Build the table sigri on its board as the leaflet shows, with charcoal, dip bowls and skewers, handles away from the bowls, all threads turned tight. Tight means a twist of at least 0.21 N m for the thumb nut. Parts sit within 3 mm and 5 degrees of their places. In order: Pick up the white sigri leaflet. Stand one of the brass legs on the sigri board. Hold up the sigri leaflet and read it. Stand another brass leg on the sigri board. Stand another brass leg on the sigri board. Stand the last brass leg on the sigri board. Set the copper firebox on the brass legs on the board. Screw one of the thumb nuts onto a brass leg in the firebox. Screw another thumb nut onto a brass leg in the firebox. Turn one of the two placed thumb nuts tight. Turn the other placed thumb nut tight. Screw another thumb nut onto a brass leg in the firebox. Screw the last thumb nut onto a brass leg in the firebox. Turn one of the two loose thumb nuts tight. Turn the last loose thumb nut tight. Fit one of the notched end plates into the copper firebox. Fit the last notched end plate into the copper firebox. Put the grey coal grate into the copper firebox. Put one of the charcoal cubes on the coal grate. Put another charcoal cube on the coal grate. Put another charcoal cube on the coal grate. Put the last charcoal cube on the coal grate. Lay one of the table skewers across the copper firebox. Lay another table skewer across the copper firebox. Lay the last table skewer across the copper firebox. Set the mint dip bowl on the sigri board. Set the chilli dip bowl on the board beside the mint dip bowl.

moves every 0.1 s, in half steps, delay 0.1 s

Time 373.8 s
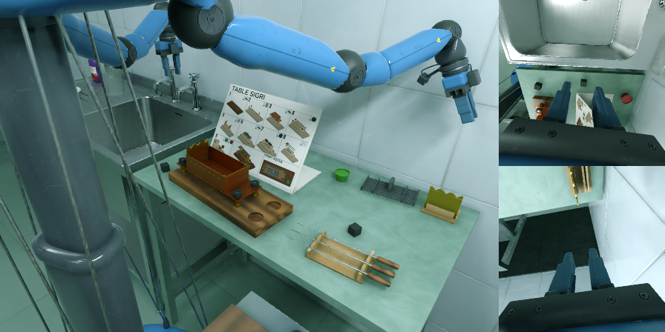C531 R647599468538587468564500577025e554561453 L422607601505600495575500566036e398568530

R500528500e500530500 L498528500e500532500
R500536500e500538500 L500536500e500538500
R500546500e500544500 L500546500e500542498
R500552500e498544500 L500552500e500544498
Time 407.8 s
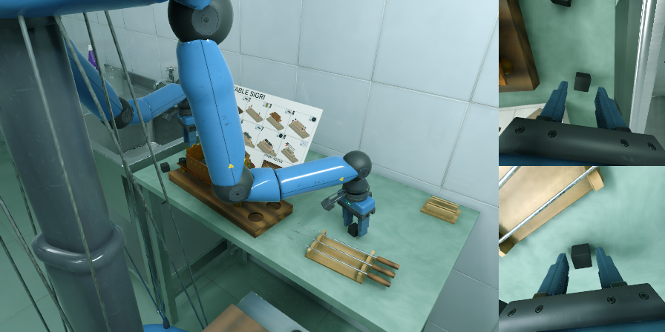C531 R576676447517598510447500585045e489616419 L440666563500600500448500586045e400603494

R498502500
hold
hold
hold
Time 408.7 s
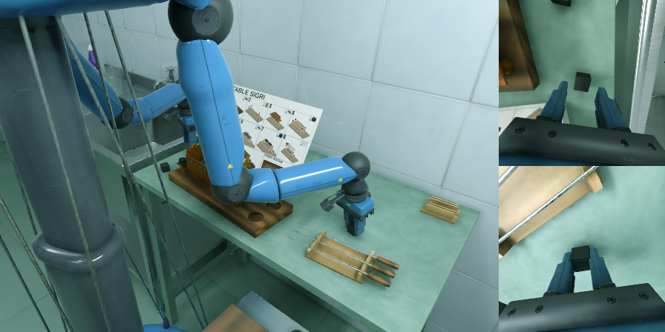C531 R575674448518598511446500584027e488616419 L440666563500600500448500586045e400603494

R435444556506468491500
R429444563509466490500
R429446565511466490500
R429446565511466490500
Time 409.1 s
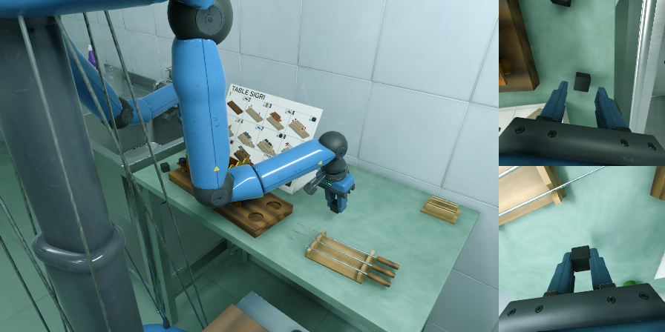C531 R562662460521596520429501570027e477617416 L440666563500600500448500586045e400603494

R427446563510464492500
R427446564512464493500
R427446564514464493500
R423446564513462497500
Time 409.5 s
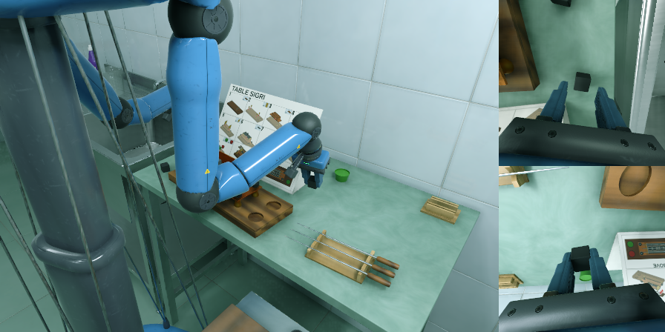C531 R546650474521592533413502549027e470616411 L440666563500600500448500586045e400603494

R419448561511460498500
R416448556510454500500
R412450550507448504500
R403460544503442505500
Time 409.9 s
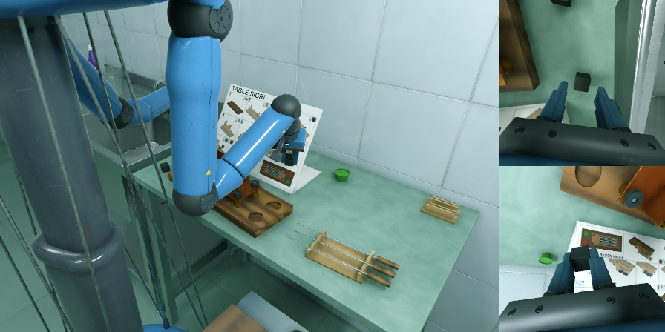C531 R528638487511589545402502520027e470616408 L440666563500600500448500586045e400603494

R394472536497438505500
R392490527489438502500
R392508519482440498500
R394524513477442492500
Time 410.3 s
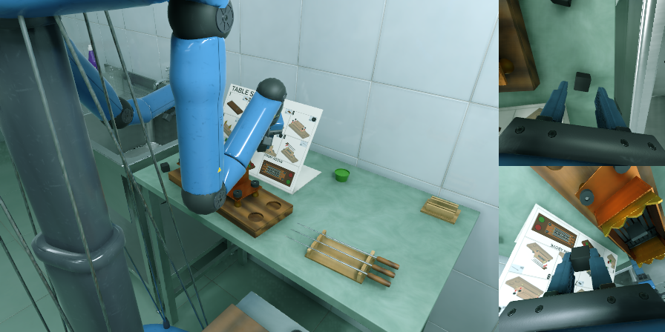C531 R505632495489590542403499475027e474617410 L440666563500600500448500586045e400603494

R399536508478446488500
R408552506481452487500
R422566506484460488500
R452574503490474491500
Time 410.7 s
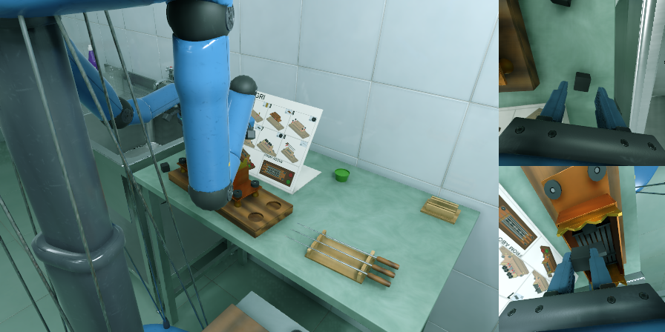C531 R483640497484597521421500439027e478617414 L440666563500600500448500586045e400603494

R481570502
R496544501500498498500
R498514500
R500500500500498500500
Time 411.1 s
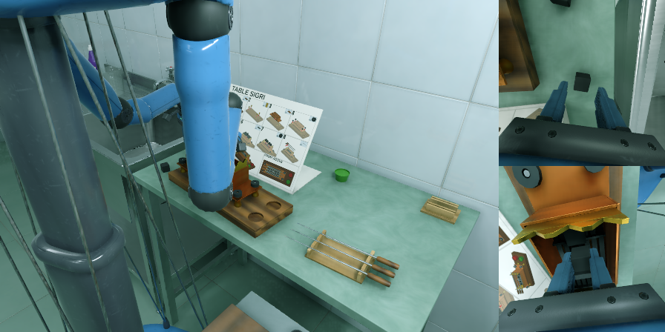C531 R476654498486598515428500430027e478617412 L440666563500600500448500586045e400603494

R500500500
hold
hold
R500506498501502502500
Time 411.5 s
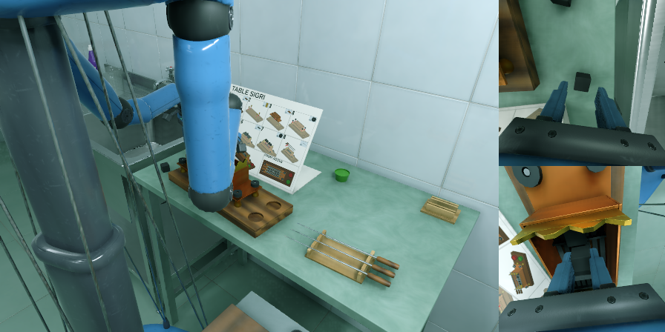C531 R476654498486598514429500430027e478617412 L440666563500600500448500586045e400603494

R501512496505502505500
R500514498
R502512499501500502510
R502506500500500500509
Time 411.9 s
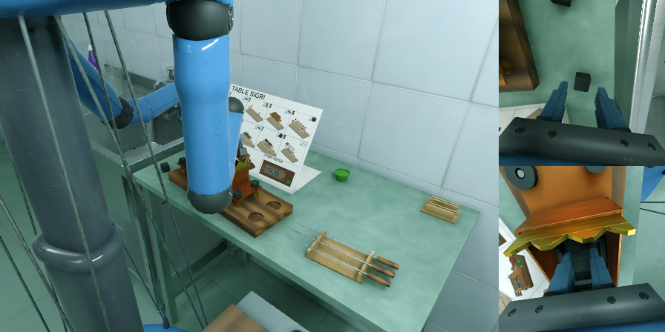C531 R477656497484597517428500430027e477617410 L440666563500600500448500586045e400603494

R500502500
hold
hold
hold
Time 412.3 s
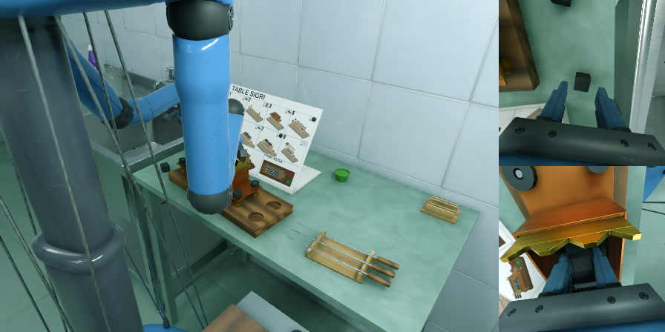C531 R477657497484597516428500430036e477617410 L440666563500600500448500586045e400603494

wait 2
R500468500
R500434502502500500500
R499412504510502500500
R506404501516506500500
